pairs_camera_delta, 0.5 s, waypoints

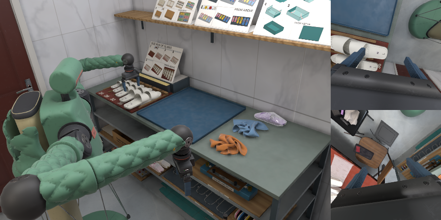R 68 276 1069, 7 87 49, -23 -46 86, 110. L -244 -167 2012, 7 87 49, -73 38 -56, 110. Base. Camera 1043, -8 -87 -49

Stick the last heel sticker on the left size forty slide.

done
